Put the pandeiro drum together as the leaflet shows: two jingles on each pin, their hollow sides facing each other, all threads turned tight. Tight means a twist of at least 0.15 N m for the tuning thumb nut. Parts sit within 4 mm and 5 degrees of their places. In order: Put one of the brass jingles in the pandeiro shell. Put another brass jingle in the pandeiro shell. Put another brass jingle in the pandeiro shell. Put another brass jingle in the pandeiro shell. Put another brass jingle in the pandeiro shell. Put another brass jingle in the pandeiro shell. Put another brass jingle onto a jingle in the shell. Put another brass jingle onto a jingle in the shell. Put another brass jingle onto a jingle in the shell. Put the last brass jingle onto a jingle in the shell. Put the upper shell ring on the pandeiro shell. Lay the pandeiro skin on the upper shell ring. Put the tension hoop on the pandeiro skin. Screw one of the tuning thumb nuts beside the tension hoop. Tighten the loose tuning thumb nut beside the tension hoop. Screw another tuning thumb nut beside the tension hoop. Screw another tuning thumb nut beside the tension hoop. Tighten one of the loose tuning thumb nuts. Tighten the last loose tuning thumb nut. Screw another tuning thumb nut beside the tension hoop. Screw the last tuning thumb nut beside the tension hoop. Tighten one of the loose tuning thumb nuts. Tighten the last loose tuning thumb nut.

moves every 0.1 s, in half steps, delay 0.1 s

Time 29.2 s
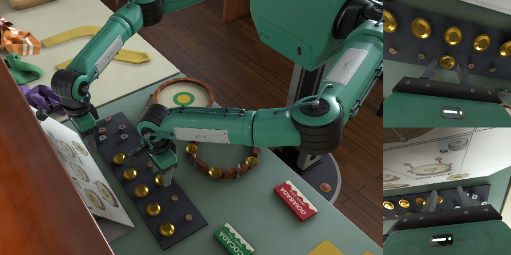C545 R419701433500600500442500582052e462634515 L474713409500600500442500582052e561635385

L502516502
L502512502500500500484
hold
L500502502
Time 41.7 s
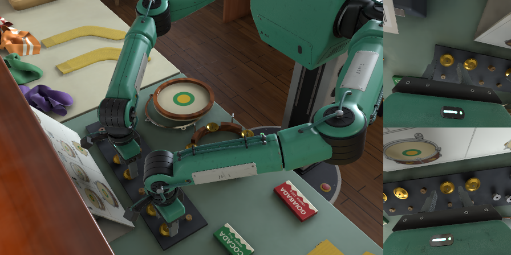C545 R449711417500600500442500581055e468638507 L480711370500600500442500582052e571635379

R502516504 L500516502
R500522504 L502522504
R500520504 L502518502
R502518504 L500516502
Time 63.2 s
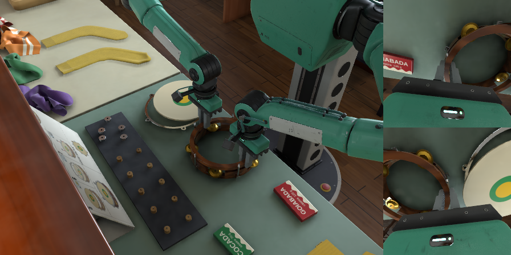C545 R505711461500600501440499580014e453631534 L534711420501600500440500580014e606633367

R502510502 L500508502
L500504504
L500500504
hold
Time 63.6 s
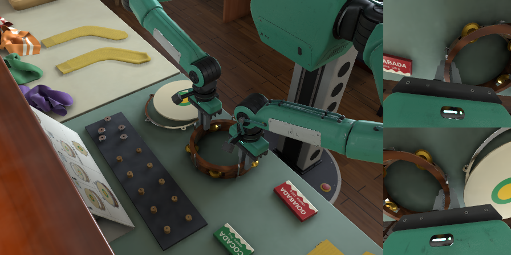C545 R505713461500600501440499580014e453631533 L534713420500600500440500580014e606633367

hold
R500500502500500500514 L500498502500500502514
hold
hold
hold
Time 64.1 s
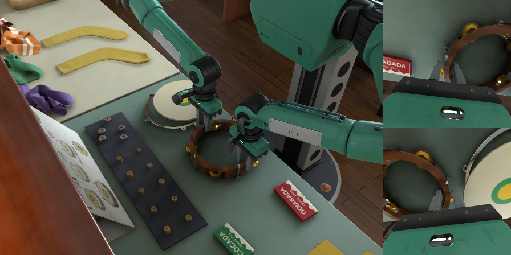C545 R505713461500600501440499580028e453632533 L534713420500600500441499580028e607633367

R502486502 L500488504
R502464504498506500500 L500468504500502500500e500478498
R496444515498526498522 L497448506500520500522
R482432540498560498500 L486436518500554502500
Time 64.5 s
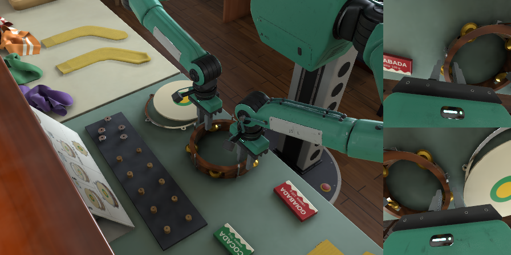C545 R505708462500600500443500582028e452629536 L534709420499600501442499582028e607630367

R470444568498584498500 L470442538502578502500
R460470589498588498500e477484601 L453462560502586502500
R455492602498584496500e479494619 L440482573500588502500e402490523
R452498606500582496500 L433492580500588504500e395494528
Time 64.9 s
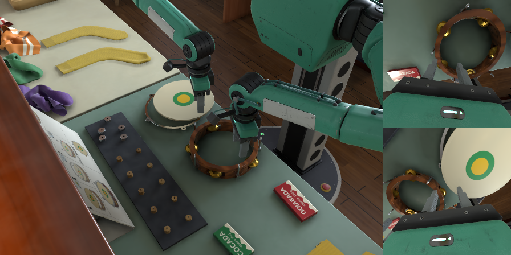C545 R498699477501600498499502600050e447624557 L526699430499600503495497600050e593626370

R452500608500582496500 L431496582502588504500e393500536
R454500606500582496500 L435500582502586504500e398504542
R454500608500582496500 L433500582501586506500e403506545
R454498606500580496500 L433498582501584506500e409506549
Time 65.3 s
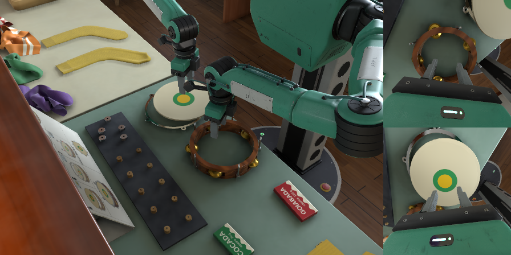C545 R488699500502600496557503582050e448625588 L512699447499600504557497582050e571626379

R459504599502578496500 L438506576501578506500e415514552
R464516587502572496500 L449518562503572506500e433520546
R473524562500554498500 L465526542503554506500e454518534
R486530534502528500500 L484530522500526504500
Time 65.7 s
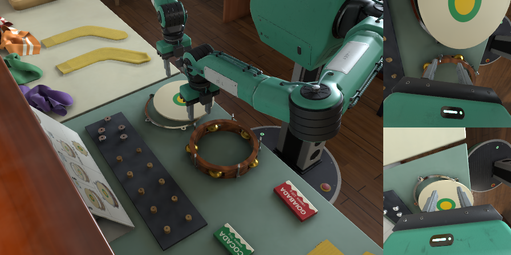C545 R479701520502600494592500540050e457628613 L499701462499600506592498539050e556629389

R495524513 L495522507500506502500
hold
R502502500
hold
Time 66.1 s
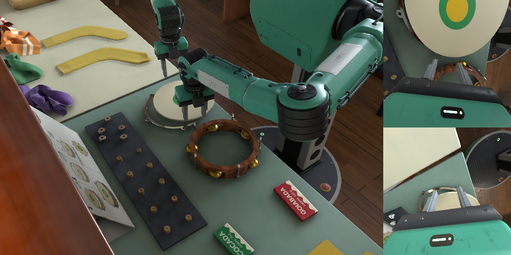C545 R478706523502600495595500532050e458630614 L497706464499600506595499533050e555630390

hold
hold
R505512493498500500500e495496493 L502514500
R507526491 L502530500498500502500
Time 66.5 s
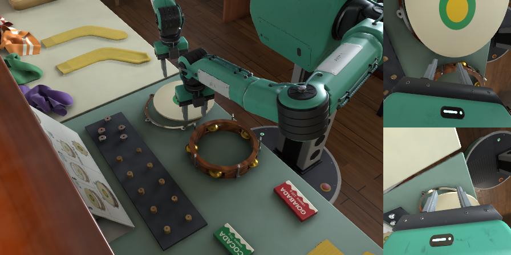C545 R477706523502600495595500533050e458630614 L497705464499600506594499533050e555630390

R505532493 L502534502
R504526496 L502528502
R505514493 L501514506
R509502489 L499502512
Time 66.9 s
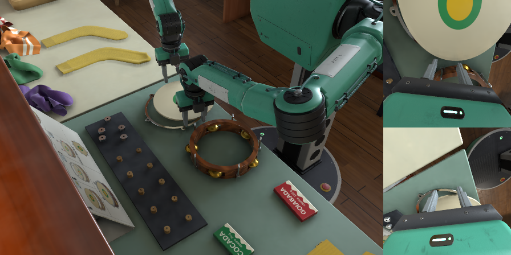C545 R478712522502600494595500533050e456631611 L497712464498600505594500533050e554634391

R508498485 L498498514
R507498487 L497498512
R507498487
hold
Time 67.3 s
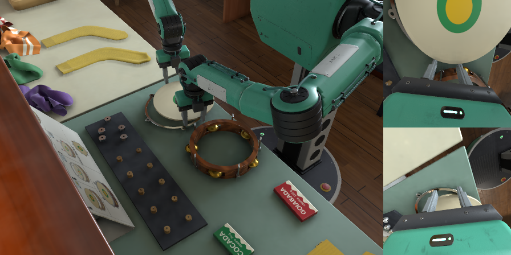C545 R479713520501600495595500532049e455632609 L497712466498600504594500533050e552634392

hold
R507476489 L499478512
R509454487 L501456508
R517442472 L509442495e515468486
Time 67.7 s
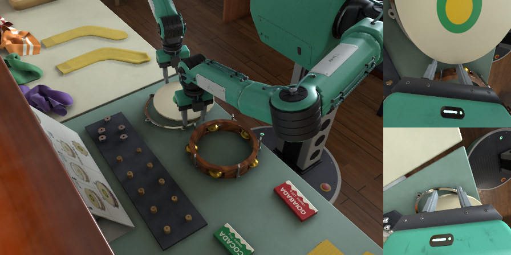C545 R479710520501600496595500532049e455630609 L496710466499600504595500533050e552632392

R529444456 L522442477e531466472
R541462435 L531462456e550480460
R549486422 L540488443e561498455
R551498416 L543498439e569500454
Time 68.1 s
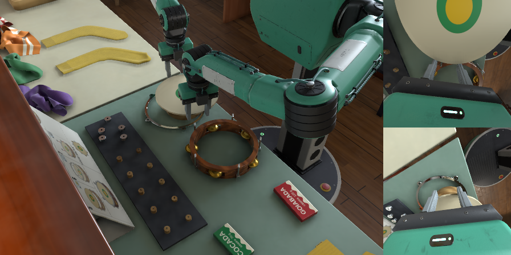C545 R483701513501600496595500532050e452627601 L501701459499600503595500533050e559626387

R553500415 L545500438e573498455
R555498417 L545498438
R555498417 L543498439
R555498417 L543500437504500502500
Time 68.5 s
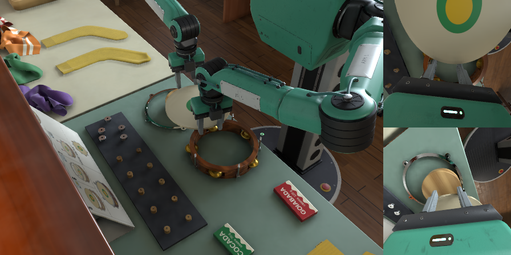C545 R492702498501600496595500532050e447628579 L510702443499600504595500532050e574625377

R553498415e501508399 L545500436
R553500417e508508398 L543500439
R553500417e513506400 L543500439
R550498424 L540498445e573500484
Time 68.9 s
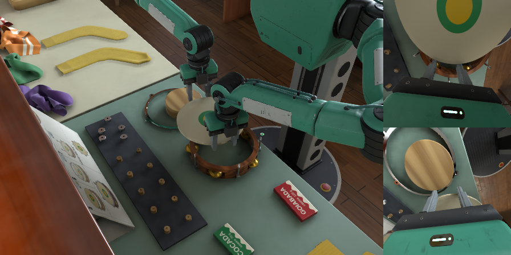C545 R502702482501600496595501531050e447630557 L520702428499600504595500532050e592626370

R543496433 L533498454e559496489
R534496448 L525498469
R526498463 L516498484
R515496476 L506498497
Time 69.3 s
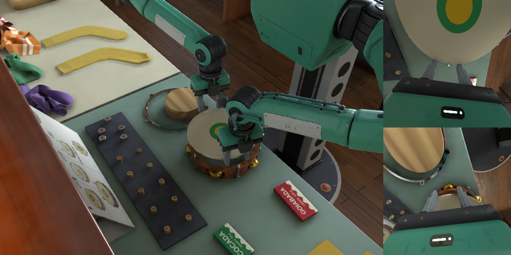C545 R510703469500600496595501531050e450630541 L528703415499600504595500532050e606625367

L499496508
R505496491496498496500
hold
hold
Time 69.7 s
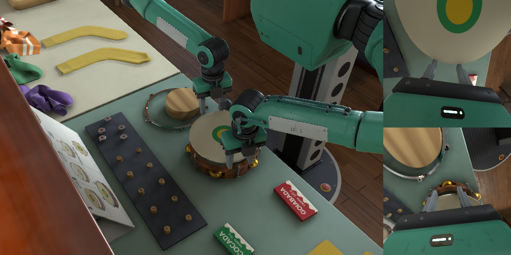C545 R511703467501600496595500531050e451631539 L529703413499600504595500532050e608625367

R509498493 L500498514
R509502495 L500500516
R509508495 L500506516
R507512493 L498512514
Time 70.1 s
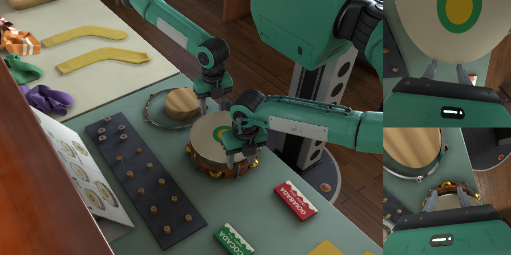C545 R511703468501600496595500531050e451631538 L529703413499600504595500532050e608625367

R505514493 L496516515
R505516493 L496516515
R505516493 L496516515
R505514491 L497516512
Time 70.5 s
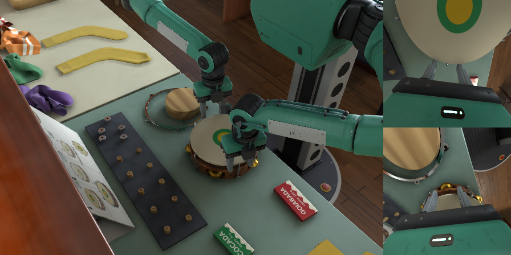C545 R511707468501600496595500531050e451633538 L529707414499600504595499532050e608627367

R507514491 L497514512
R507514493 L496514515
R505508493 L496508515
hold
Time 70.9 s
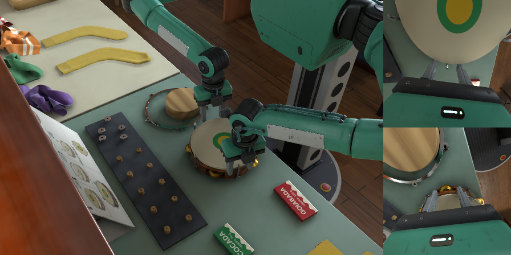C545 R511711468501600496595500531050e451636538 L529711414499600504595500532050e607629367

hold
R503498492 L493496513
L493494513
R501498492 L491494513
R501498494 L491496513
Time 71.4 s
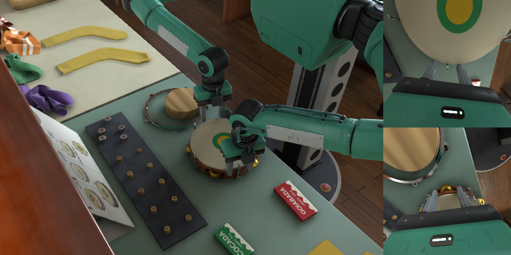C545 R511711468501600496595500531050e451636538 L529711413499600504595500532050e607629367

R500498498 L495498509
R500498504 L500498502
R499498510 L504496496
R498494514 L505492491
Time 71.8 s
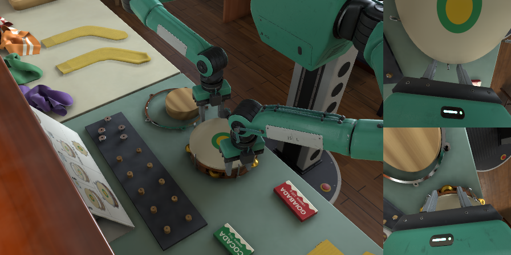C545 R511711468501600495595500532050e451636540 L529711413499600505595500532050e607629367

R499478512502498500500 L505470493496494500500
R501460510506492501472e500490498 L500446504492486499472e490470501
R489448527504466502500e492460519 L472442533494466497500e448470506
R472448552502442502500 L441454565498448498500e411482514
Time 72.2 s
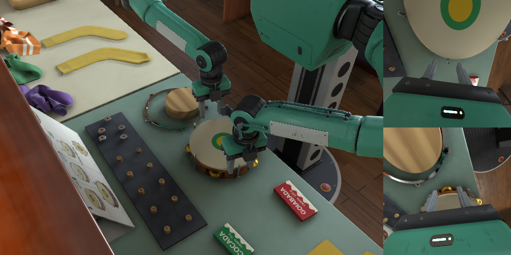C545 R510706470501600497594500534048e450634541 L529705412498600503593501537050e608626367

R454464572500436500500 L421472586500444498500e384490525
R447488583500442500500 L416490592500446500500
R444496587500444500500 L416498594500446500500
R446498587500442500500e495486617 L418498592500446500500
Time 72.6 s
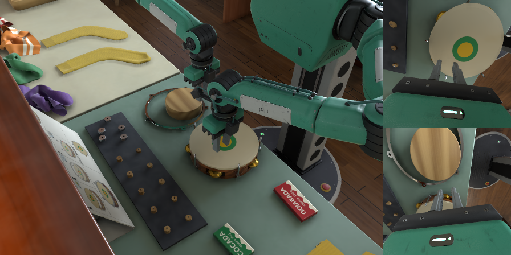C545 R502699484502600498571500571022e447626558 L514699428499600501572500570022e586624372

R446500587500442500500 L416498592502446500500
R445500585500442502500 L416498592500448502500
R445504585500442502500 L416500592500446502500e398510572
R449508580500444500500 L419502588500448502500e406510575
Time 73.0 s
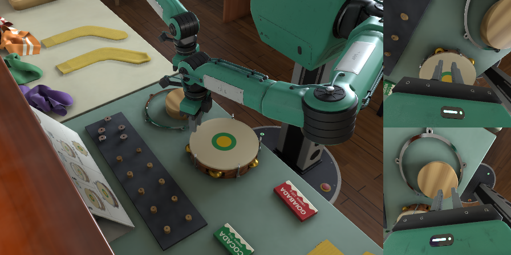C545 R489699504503600499530500595022e449624590 L493699451499600500535501594022e556625389

R459524565502454500500 L429518579500452500500e420520574
R475538543502470502500 L443534563500460500500e439528563
R488538521502484502500 L466542534502476502500e466530538
R497526506 L487536512
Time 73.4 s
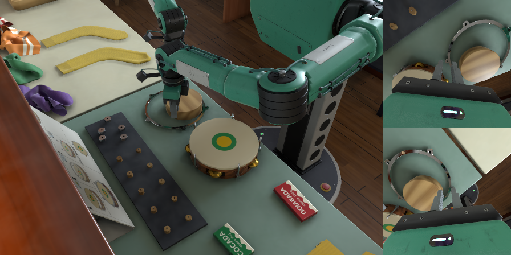C545 R481704517503600500503500600022e452626602 L480703465499600499505501600022e544629401

R502514500 L500520500
L504506500
hold
hold
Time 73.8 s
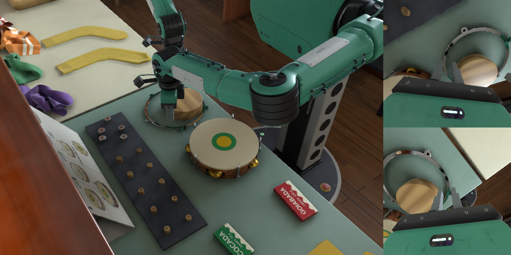C545 R480708517503600501500499600022e452627602 L478708467498600500501500600022e542632403

R500516502498502502500 L504516496
R500534502 L507536491500500498500
R500542504498502504500 L509546491
R500542504 L507546491500500498500
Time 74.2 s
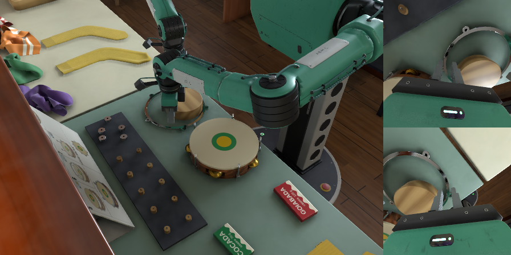C545 R480713518502600500501500600022e452630602 L479713466499600500501500600022e543636403

R502536504 L506538495
R502524502 L504526500
R502512500 L502512500
hold
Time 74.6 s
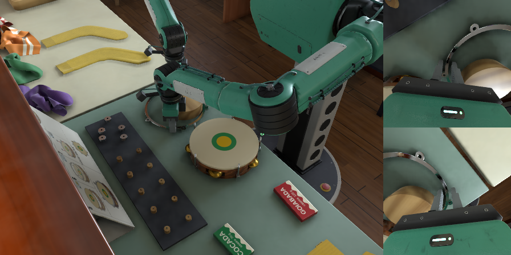C545 R480720519500600500501500600022e452633601 L479720465500600500501500600022e543639403

L504500500
R504498500500500502485 L504500500500500500485
hold
hold
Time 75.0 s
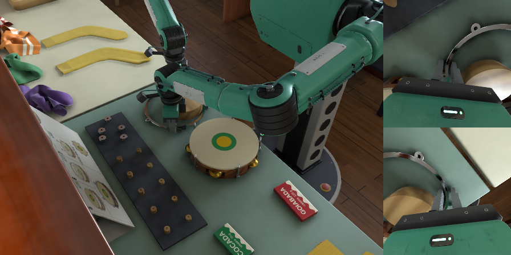C545 R480721519500600500501500600009e452633601 L479721465500600500501500600009e543640403

hold
R502494500 L504494498
R508478501500502500497 L508478499500500500497
R516460502 L516458500500500500504e507472487
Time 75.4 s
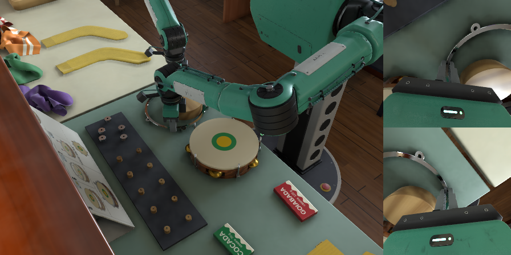C545 R480720518500600500501500600008e452633601 L479720465500600500501500600008e543640403

R521446504500500500500e499472506 L520446502e508464485
R521440504 L522438499
R521430494 L521430490
R524428479 L525428475
